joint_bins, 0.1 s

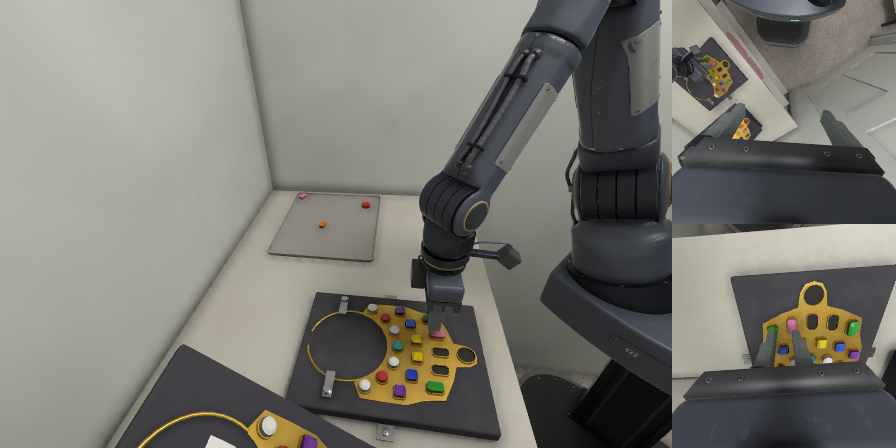R joints -10 23 -32 119 -12 35 38, 369 -316 58, 0 0 -100, 74 67 0, 23. L joints -42 24 5 55 -17 115 42, 376 32 467, 0 0 -100, 0 100 0, 110. Torso joints 505. Base. Camera 722 -117 518, -50 -65 -57, -77 64 -5

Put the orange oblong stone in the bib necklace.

141 124 131 124 127 132 104 53 128 128 128 128 128 128 128 255 128 128 128 128
